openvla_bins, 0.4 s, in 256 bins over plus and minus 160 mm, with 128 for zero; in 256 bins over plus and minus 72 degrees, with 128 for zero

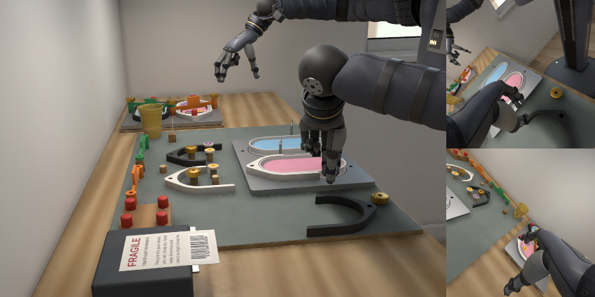R 47 -214 1249, 3 94 33, -93 14 -33, 96, tips 15 -11 123, 24 104 125, 7 104 125, -10 40 66, -21 39 59. L 192 42 748, 5 95 31, -23 31 -92, 18, tips 15 -30 124, 23 -64 125, 6 -63 125, -10 -40 66, -22 -39 60. Base. Camera 360, -3 -94 -33

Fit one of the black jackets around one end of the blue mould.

128 128 128 128 128 128 255 128 128 128 128 128 128 128 128 128 128 128 128 128 128 128 137 136 124 131 139 135 49 128 128 128 128 128 128 128 128 128 128 128 128 128 128 128 128 128 128
